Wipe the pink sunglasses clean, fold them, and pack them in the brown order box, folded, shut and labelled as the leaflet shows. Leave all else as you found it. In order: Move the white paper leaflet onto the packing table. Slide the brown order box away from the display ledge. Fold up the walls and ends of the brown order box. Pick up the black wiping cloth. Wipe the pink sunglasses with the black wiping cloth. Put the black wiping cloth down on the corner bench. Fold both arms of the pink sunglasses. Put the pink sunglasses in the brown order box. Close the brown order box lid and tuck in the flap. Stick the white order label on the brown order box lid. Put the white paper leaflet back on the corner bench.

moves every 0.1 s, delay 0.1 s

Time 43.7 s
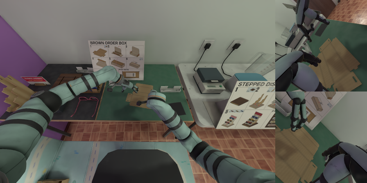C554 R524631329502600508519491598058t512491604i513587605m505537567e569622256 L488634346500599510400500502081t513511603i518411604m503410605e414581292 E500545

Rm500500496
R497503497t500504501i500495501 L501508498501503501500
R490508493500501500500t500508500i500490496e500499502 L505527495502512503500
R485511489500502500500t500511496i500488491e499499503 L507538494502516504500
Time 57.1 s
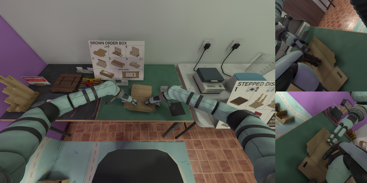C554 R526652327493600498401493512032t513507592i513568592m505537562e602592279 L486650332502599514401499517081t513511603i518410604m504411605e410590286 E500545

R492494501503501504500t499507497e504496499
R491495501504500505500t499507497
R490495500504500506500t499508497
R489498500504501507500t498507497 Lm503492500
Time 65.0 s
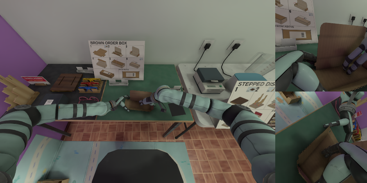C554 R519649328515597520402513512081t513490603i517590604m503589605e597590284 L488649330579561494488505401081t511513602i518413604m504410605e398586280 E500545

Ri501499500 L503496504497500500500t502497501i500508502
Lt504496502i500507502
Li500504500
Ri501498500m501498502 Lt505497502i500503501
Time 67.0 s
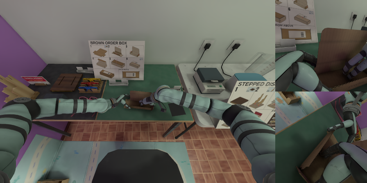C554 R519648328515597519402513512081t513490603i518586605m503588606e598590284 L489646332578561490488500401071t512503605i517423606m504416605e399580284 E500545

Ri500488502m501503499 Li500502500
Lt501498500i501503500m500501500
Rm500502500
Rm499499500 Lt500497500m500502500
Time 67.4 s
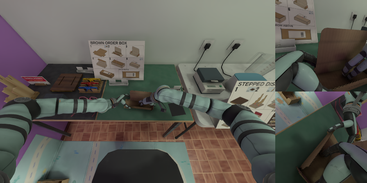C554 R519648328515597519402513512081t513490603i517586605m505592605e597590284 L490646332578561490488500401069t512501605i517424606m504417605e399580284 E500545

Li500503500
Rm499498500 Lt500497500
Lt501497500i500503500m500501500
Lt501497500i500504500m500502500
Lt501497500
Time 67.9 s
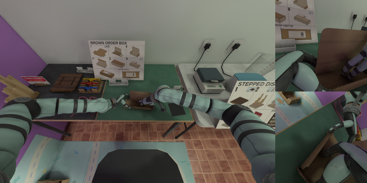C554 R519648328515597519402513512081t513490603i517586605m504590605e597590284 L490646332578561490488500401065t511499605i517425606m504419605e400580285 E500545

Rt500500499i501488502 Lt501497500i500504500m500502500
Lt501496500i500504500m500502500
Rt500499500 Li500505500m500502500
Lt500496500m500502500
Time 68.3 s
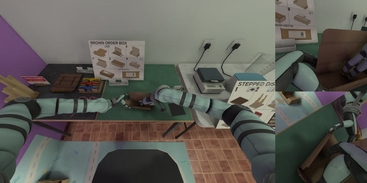C554 R519648328515597519402513512081t513490602i517586605m504590605e597590284 L490646332578561490488500401062t512498605i517426606m504421605e400580285 E500545

Rt500500501i502488502 Lt500495500i500505500m500502500
Lm500502500
Lt500497500i500502500
Rt500502501
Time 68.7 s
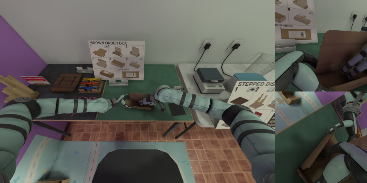C554 R519648328515597519402513512081t512488603i517586605m504590605e597590284 L490646332578561490488500401058t512496605i517428606m504424605e400580285 E500545

Rt502510502i500501500 Lt501498500
Rt502512502i500505499 Li500501500
Lt501499500
Ri500506498m500499501
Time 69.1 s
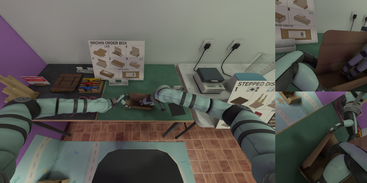C554 R519648328515597519402513512081t513495604i517589604m504591605e597590284 L489646332578562490488500401059t512497604i517427606m504424605e399580285 E500545

Rm500497502 Li501501500
Rt501503500i501506497m500495503 Lt501499500m500499500
Rt501505500i501506497m500495504 Li500501500
Rt501506499i501500499m500494503
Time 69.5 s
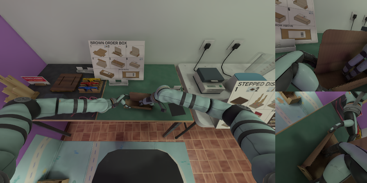C554 R519649328515597519402513512079t514500604i517594602m503590605e597590284 L490646332578561490488500401060t512498604i518427606m504424605e399580285 E500545

Rt501507499i500499500m500495503 Li500501500
Rt501508499i500498501
Rt501508499m500496502
Rt502508498i500501500m500497501
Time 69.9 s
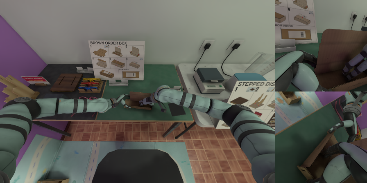C554 R519648328515597520402513512070t515507603i518591604m503589606e597590284 L490646332578561490488500401061t512498604i518426606m504423605e399580285 E500545

Ri500499500m500497500
Rt501504501i500498501m501498499
Rt501507503m501497499
Ri500496501m501496500
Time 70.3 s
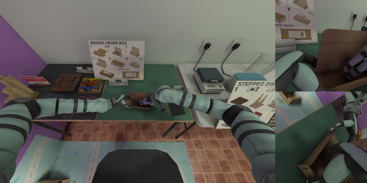C554 R519649328515597520402513512067t516511603i518591604m503591604e597590284 L489646332578561490488500401061t512498604i518426606m504423605e399580285 E500545

Rt501508503i500494502m501495501
Rt501511502i501492503m501495503
Rt502512500i501493503m500495504
Rt502513497i501492503m500494504
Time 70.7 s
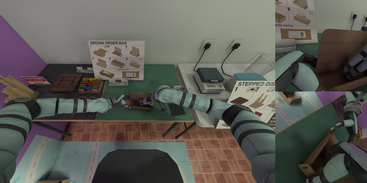C554 R519649328515597519402513512065t516512607i518591604m504589604e597590284 L489646332578562490488500401061t512498604i518426606m504423605e399580285 E500545

Rt501510497i500501500m499501500
Rt501512497i500505498
Rt501511498i499508497m498501499
Ri500508496
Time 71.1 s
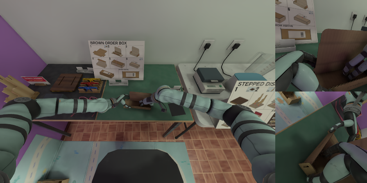C554 R519649328515597520401513512061t517515606i518587605m504590605e597590283 L489646332578562490488500401061t512497604i518426606m504423605e399580285 E500545

Ri501507497m499497502
Ri502504498m500494503
Rt500497500i503503499m500492504
Rt498484500i503500500m501493505
Rt497476498i503498500m501493504
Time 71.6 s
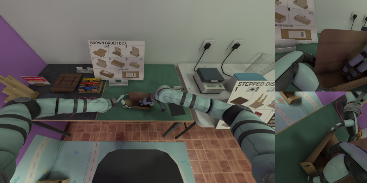C554 R519649328515597520402513512063t517516605i518592603m503592604e597590284 L489646332578562490488500401061t512497604i518425606m504423605e399580284 E500545

Rt497478498i501495502m502492504
Rt498487498i499497501m502492502
Rt500499500i498498501m502493501
Rt500504501i498500500m502493500
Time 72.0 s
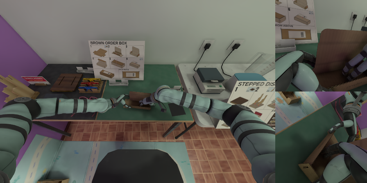C554 R519648328515597520402513512081t514493604i520589604m503589607e597590284 L490646332578561490488500401061t512497604i518425606m504423605e399580285 E500545

Rm502495499
Ri498499500m502495499
Ri497497501
Ri497494502
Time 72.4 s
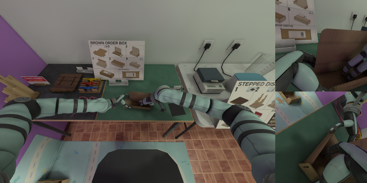C554 R519649328515597519402513512080t514497605i518590604m504588605e597590284 L489646332578561490488500401061t512497604i518425606m504423605e399580285 E500545

Ri498493502m501500501
Ri498490503m500501502
Ri499492503m499500502 Li500502500
Ri500497501m500500501 L498501500t500501501i500500501m500499500
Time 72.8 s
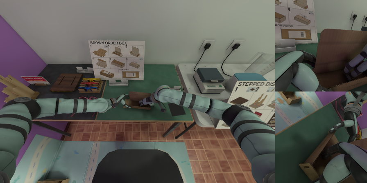C554 R519649328515597519402513512078t514497605i517589604m504586605e597590284 L489646332578561490488500401061t512497604i518425606m504423605e399580285 E500545

Ri501503499m500501499 L495501501t500506501i500495500m500495500
Rt500498500m500502499 L487497501t500509500i500493500m500492500
Rt500497500m500502500 L477491501i500491499
Rm500502500 L472488501
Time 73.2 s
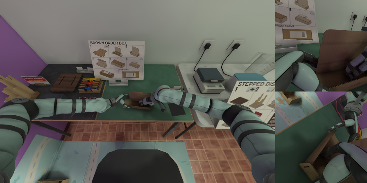C554 R519649328515597519402513512077t514497605i516587605m505587604e597590284 L488646332578562490488500401067t512501605i518423606m504421605e397579283 E500545

Rt500497499m500503500 L472489501
Ri502502499 L481493501t500501500m500499500
Rm500504500
hold
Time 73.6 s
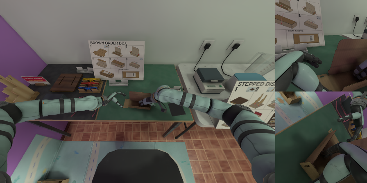C554 R519649328516597519402513512081t514493604i516589604m505588604e597590284 L476640332578562490488500401079t512506604i518415605m504415605e389576277 E500545

Ri502503499m500505500
Ri502503499m499506500
hold
Ri502503499m499507500 L498502500
hold
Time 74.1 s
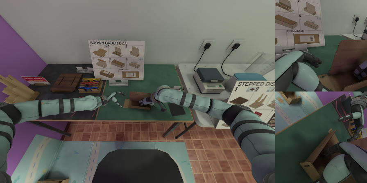C554 R519649328516597519402513512081t514492604i516589604m505589604e597590284 L476640332578562490488500401079t512506604i518415605m504415605e389576277 E500545

Ri503503499m499507500 L498502501
Rm499508500
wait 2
Rm499509500
Rm499509499 Lm500503500
Ri501500500m499510499 Lt500501500i498498500m500517496
Ri500499500 Lt500503499i496497499m500539482
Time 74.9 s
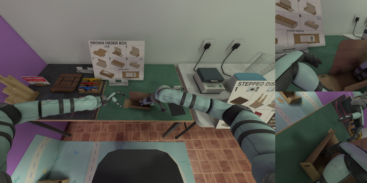C554 R519649328516597520402513512081t514492604i519592603m505589604e597590284 L476640333578562490488500401079t512506604i518415605m504415605e389577277 E500545

Rm499511499 Lt500504499i495497499m501544464
Ri499499500 Lm502529464
Ri499498501 Lm501512477
Rm499511498
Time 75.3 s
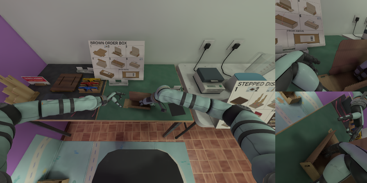C554 R519649328515597520402513512081t514492604i518592603m504590604e597590284 L476640333578562490488500401061t512510603i513411604m505461574e389577277 E500545

Ri499498501 Lm500501495
Ri499498501
Rm500510498
Ri499497501m501508499
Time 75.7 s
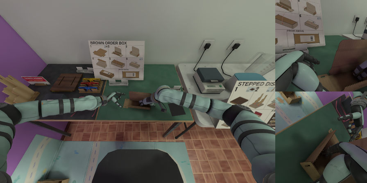C554 R519649328515597519402513512081t514492604i517591603m503593604e597590284 L476640333578562490488500401061t512510603i513411604m505463563e389577277 E500545

Rm502504499 L497500500502503501500t500497501i500503501
Ri500497501m501496501 L494495500507512504500t500492501i500508500
Rm501492501 L490491501511520507500t500489497i500511496
Rm500492501 L488489501512522508500t500489493i500512491e495509488
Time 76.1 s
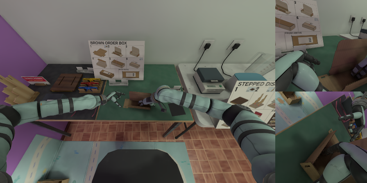C554 R519649328515597519402513512081t513492604i516591604m504599603e597590284 L475639332575564487480504402057t512508604i513415605m505463563e388579275 E500545

Rm500493501 L489489501513523508500t500489487i500512487e498502495
Rm500495501 L491490501513523508500t500490488e501499501
Ri501497501m500496501 L493493501513523509500t500495498i500503499m500500499
L496496501513523509500t500501499i500499499m501500500
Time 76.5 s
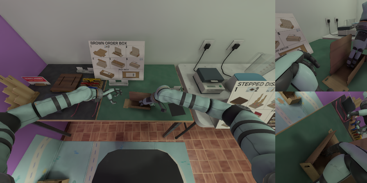C554 R519649328515597519402513512081t513492604i517590604m504592603e597590284 L471635333562575478450516415036t513494596i513430594m505463563e387582272 E500545

L500499500512523508500t500498499i500499500
L504502500512523508500t500491497i501508497m500500499
L507505500513523509500t500500498i500499499m499500500
Ri501497500 L510509500513522509500t500499500i500501500
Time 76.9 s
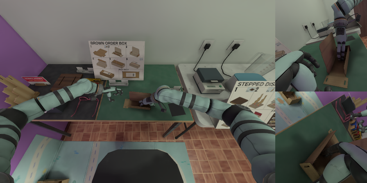C554 R519649328515597519402513512081t513492604i517590604m504590604e597590284 L469634333540588476419522446029t513489592i513432592m506463562e391582276 E500545

L513513499512522509500t500502499i499498500m500500501
Ri501496501m501498501 L516514499512523509500
Ri501493503 L517516499513523509500i500500499
Ri501490504 L517520499513522508500
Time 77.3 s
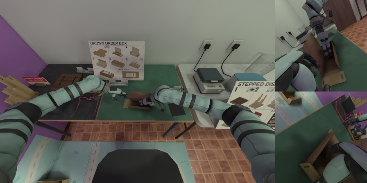C554 R519649328515597519402513512081t513492604i517590603m504590604e597590284 L474638333523596482405518477028t513489591i513433592m505463562e400584283 E500545

Ri500490503 L515523499511519507500e522502513
Ri500490502 L510525499507512505500e517505508
Ri500490502m500499500 L505523499503505502500e511508502
Rm501500500 L502514499
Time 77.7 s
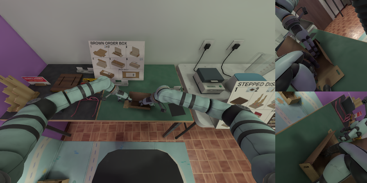C554 R519649328515597519402513512081t513492604i517589604m505589604e597590284 L481648332507600495401508511029t513489591i513433591m505463563e409587288 E500545

Ri500488503m501501500
Ri500487503
Ri500486503
Rm500502500
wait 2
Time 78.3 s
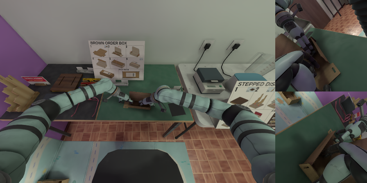C554 R519649328515597519402513512081t513492604i517589604m505589604e597590284 L481651332507600496401507512029t513489591i513433591m505463563e411588287 E500545

Rm500503499
L500502500
Ri501486503 L500506501
Rm499500500 L500511501
Rm500499500 L502509500
L505505499
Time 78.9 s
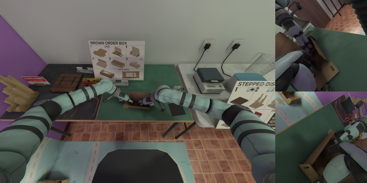C554 R519649328515597519402513512081t513492604i517588604m505592604e597590284 L482653332507600496401508512028t513489590i513433591m505463563e412589287 E500545

L508505499
L508505499
L505503499500500500500t500501500
L504501498
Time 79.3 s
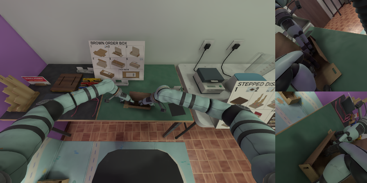C554 R519649328515597519402513512081t513492604i517588604m505591604e597590284 L484653333506600496401507512029t513489591i513433591m505463563e414589288 E500545

L503498499
L502495499500500498500
L502493499501500497500t500498499
L503493499501500495500
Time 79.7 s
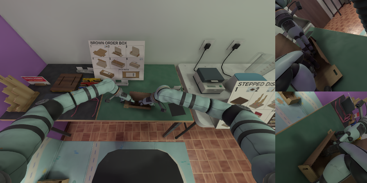C554 R519648328515597519402513512081t513492604i517586605m505591604e597590284 L485652332506600496401507512031t513491591i513433591m505463563e413589288 E500545

L504493499502499493500
L504493499503499491500
L504493499503499490500
Ri502489502 L505495499503499490500
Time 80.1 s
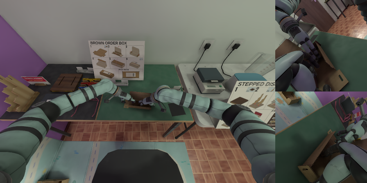C554 R519649328515597519402513512081t513492604i516586605m505591604e597590284 L486648332515599499402515511028t513489590i513433591m505463563e410590286 E500545

L506496498503499489500
L507496499504498488500
Ri502488502 L507498499504498488500
L507499498504499488500
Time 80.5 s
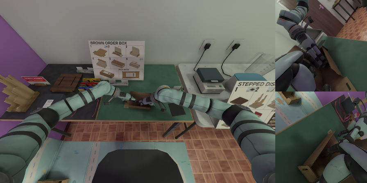C554 R519649328515597519402513512081t514492604i517586605m505591604e597590284 L490645331533594505406532511028t513488590i513433591m505463563e409595281 E500545

L505500499502499492500
Ri502488503
L500502500500500499500
hold
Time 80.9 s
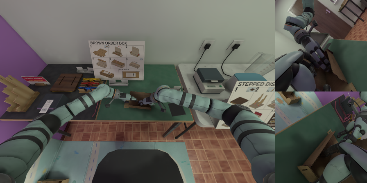C554 R519648328515597519402513512081t514492604i517585605m505591604e597590284 L492644331543590509410542511028t513488590i513433591m505463563e409600277 E500545

Ri503489502
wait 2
L500501500
L501501499
hold
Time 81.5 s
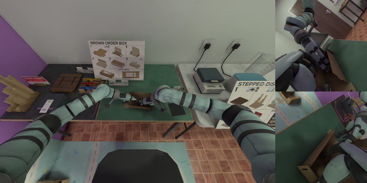C554 R519648328515597519402513512081t514492604i517585605m505591604e597590284 L493644331544590509410543511028t513488590i513433591m505463563e409600277 E500545

L500501500
hold
hold
hold
Ri502489502
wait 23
Ri501489502
hold
hold
hold
hold
hold
Ri502489502
hold
hold
hold
hold
hold
hold
hold
hold
Ri503489502
hold
hold
R503510500 L493504501498501508500
R503511499 L486506503495502517500
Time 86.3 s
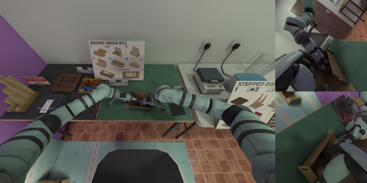C554 R519648328515597519402513512081t514492604i517585605m505591604e597590284 L493644331544590509410543511028t513488590i513433591m505463563e410600277 E500545

L483507504494503519500
L483509504494502518500e501475520
L486513503496501512500
L489515502499501506500
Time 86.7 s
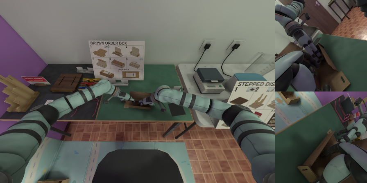C554 R519649328514597519401512512081t514492604i517585605m505591604e597590284 L485648332519598500402519511028t513488590i513433591m505463563e409591285 E500545

L494510501
hold
hold
hold
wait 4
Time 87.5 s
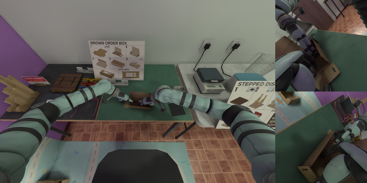C554 R519649328514597519401512512081t514492604i517585605m505591604e597590284 L482651332514599499402514512028t513488590i513433591m505463563e410590285 E500545

hold
L501507500498500504500
L502511500497500507500
L504508500498500505500
L506505499t500501500
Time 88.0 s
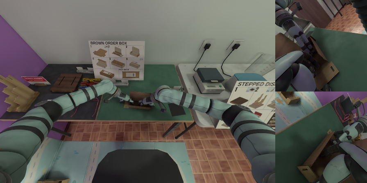C554 R519649328514597519401512512081t514492604i517585605m505591604e597590284 L483653333508600496401508512028t513488590i513433591m505463563e412590287 E500545

L508504499
L508504499
Ri503489502 L506502499
Ri503490502 L505500499
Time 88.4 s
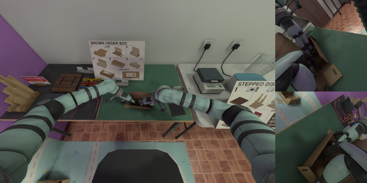C554 R519649328514597519402512512081t514492604i517584605m505591604e598590284 L485653333506600496401507512031t513491591i513433591m505463563e415589289 E500545

L505498499
L504496499500500498500t500497499
L503494499501500497500t500496499
L503493499501500495500
